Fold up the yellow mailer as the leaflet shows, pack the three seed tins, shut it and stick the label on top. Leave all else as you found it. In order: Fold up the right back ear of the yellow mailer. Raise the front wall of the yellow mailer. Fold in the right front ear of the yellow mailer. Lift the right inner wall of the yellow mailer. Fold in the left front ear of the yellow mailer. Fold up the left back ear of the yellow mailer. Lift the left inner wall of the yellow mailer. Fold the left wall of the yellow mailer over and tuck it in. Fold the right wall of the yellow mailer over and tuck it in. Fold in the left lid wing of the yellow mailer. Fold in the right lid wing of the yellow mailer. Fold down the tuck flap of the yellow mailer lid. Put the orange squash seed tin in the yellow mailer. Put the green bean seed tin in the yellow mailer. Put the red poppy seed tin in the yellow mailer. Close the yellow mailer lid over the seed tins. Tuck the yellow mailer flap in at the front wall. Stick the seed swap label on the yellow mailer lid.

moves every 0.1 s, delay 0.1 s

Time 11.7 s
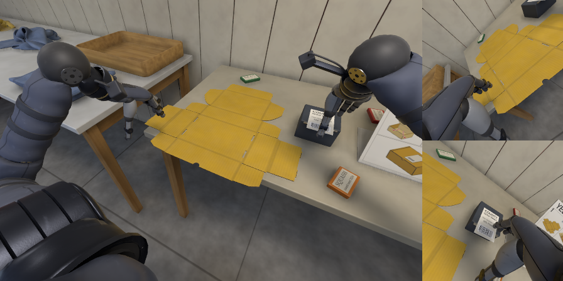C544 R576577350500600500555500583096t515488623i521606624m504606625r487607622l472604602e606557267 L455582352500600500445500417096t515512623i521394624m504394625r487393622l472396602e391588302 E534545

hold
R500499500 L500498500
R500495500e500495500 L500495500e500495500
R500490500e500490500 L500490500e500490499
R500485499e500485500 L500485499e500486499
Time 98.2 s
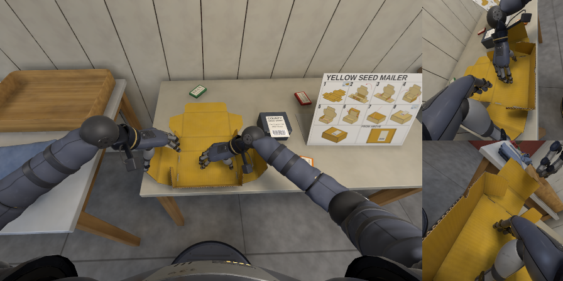C554 R506668339497600502400497504096t515489623i521605624m504606625r488607622l472603603e585616283 L463631325497600495428494431096t515512623i521394624m504394625r487393621l472398603e384599266 E500555

L526519493490473507500
Rm500499502 L524521494490474507500
L519527495491479506500
L513534497494485504500
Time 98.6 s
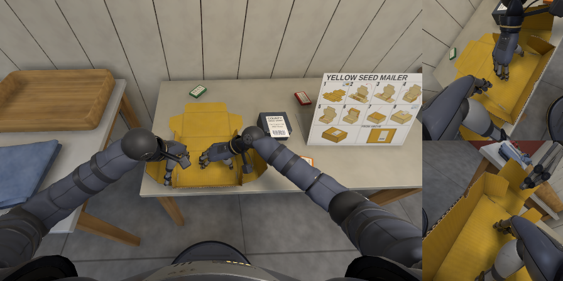C554 R506668339497600501400497504096t515489623i521605624m504606625r488607622l472603603e585616283 L474639320493597478464477410096t515512623i521394624m504394625r487393621l472398603e401612273 E500555

L506541499497492502500
L502544501
L500538502
L499526504499501500500
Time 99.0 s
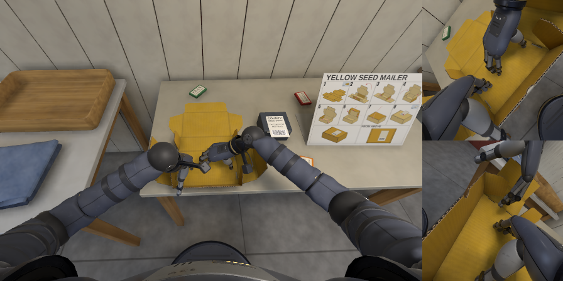C554 R506668339497600502400497504096t515489623i521605624m504606626r488607622l472603603e585616283 L477655319493595471478470407096t515512623i521394624m504394625r487393621l472398603e407618270 E500555

L499511512495500501500
Rm499498501 L499500520491500502500
L499497524489500502500
L499500522489500502500
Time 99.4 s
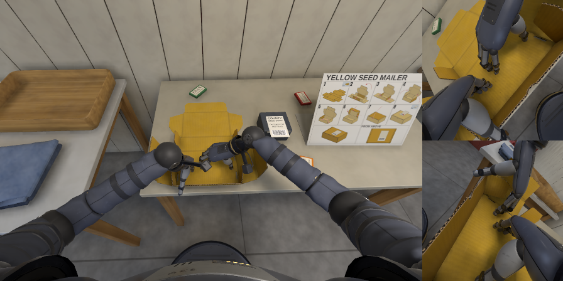C554 R506668339497600502400497504096t515489623i521605624m504606625r488607622l472603603e585616283 L477661323491593464479463410096t515513623i521394624m504394625r487393621l472398603e410618273 E500555

L499503514491500502500
L500505506494500502500
L499508502496500501500
L499509500
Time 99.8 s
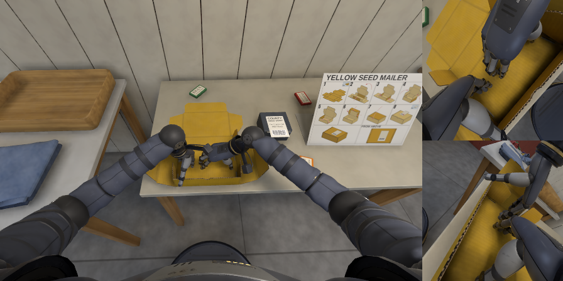C554 R506668339497600501400497504096t515489623i521605624m503606625r488607622l472603603e585616283 L477661328489587453480451415096t515514622i521394624m504395625r487393621l472398603e415616280 E500555

Rm501498502 L498509499t500496501m500497501
L498509499497500501500m500496501
Lt499495502m500495501
Rt500503500 Lm500494501
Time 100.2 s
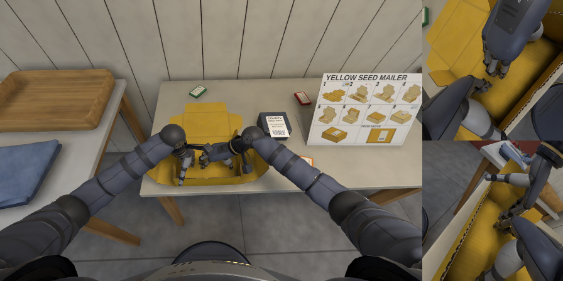C554 R506668339497600502400497504096t515489623i521605624m503607625r488607622l472603603e585616284 L477661329489587453480452415096t516514622i521395624m504397625r487393621l472398603e415616280 E500555

Lt499495502
Lm500493500
Rm501498502 Lt499493502m500492500
Rt500504501 Lm500491500
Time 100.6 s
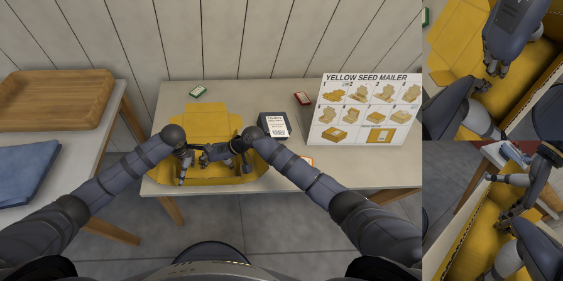C554 R506668339497600502400497504096t515489622i521605624m504607625r488607622l472603603e585616284 L477661329489588453480452415096t515515622i521394624m504397626r487393621l472398603e415616281 E500555

Lt500493502
Lt500494502m500490499
Rt501504501
R503515499 Lm500489499
R508501504
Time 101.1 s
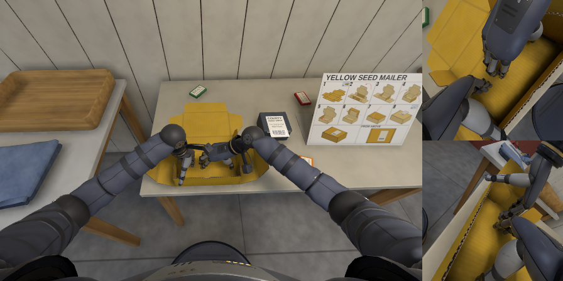C554 R506668339497600502400497504096t515489622i521605624m504607625r488607622l472603603e585616284 L477661329489588453480452415096t515513623i521394624m504396626r487393621l472397603e415616281 E500555

R513484510m501497502 Lm500489499
R510479511499499499500t500499501m501495501 Lt500493502m499488498
R504489505t500496500m500500499 L499510498m499486498
Lm499485498
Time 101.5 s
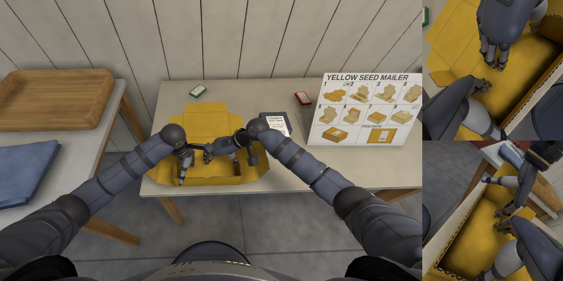C555 R510662341499600500400499503096t515492623i521605624m505605627r488607622l472603603e587613285 L477661328489587453480451415096t515513623i521394624m504398626r487393621l472397603e415616280 E500555

Rm499502499 Lm499484498
R500501502t500498499 Lm499484497
Rt499498499 Lm499483497
R506496509t499510501i500492501m500493499r500493500l500494503
